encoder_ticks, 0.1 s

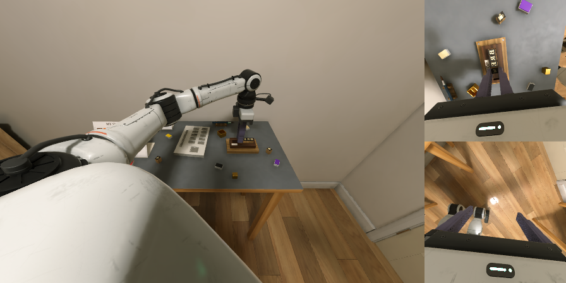R joints 122 64 -107 123 -72 93 -123, 360 -270 947, 0 0 -100, 0 -100 0, 128. L joints 76 40 -66 66 74 -99 -22, 576 325 840, 0 0 -100, -71 -70 0, 19. Torso joints 284. Head 45 41. Camera 129 59 1261, 53 53 -66, 71 -71 0
3432,2778,835,3449,1227,3105,653,128,2915,2498,1293,2801,2892,924,1794,19,284,2560,2517

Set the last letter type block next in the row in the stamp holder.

3433,2778,836,3449,1228,3106,653,128,2915,2494,1284,2794,2894,934,1793,0,284,2559,2518
